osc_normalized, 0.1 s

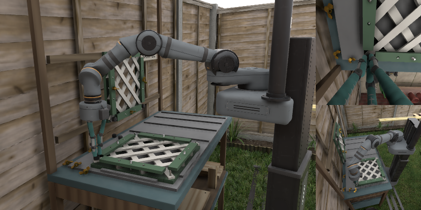R 506 462 72, 1 0 -100, -55 -84 -1, 10. Base. Camera -268 1095 476, 58 -78 -22, -80 -60 -1

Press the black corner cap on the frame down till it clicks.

[0.000, 0.000, 0.016, 0.000, 0.000, 0.000, 0.85, 0.000, 0.000, 0.000]
